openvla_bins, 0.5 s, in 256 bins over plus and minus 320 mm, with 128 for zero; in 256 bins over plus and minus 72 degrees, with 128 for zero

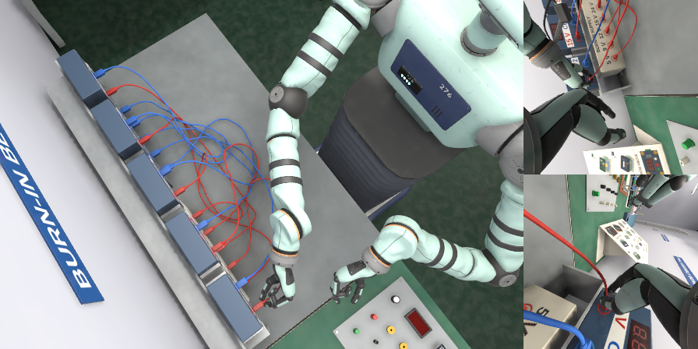R 7 287 891, -66 61 43, 59 78 -20, 0, tips 15 33 103, 14 48 105, 6 37 56. L 195 290 902, 1 92 39, 100 -1 1, 13, tips 13 -21 105, 13 -58 105, 5 -37 63. Base. Camera 1094, 1 -26 -97

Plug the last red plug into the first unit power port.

139 118 124 133 131 123 41 128 126 128 128 130 128 128 128 129 129 128 128 128 128 128 42 128 128 128 128 128 128 128 128 128 128 128 128
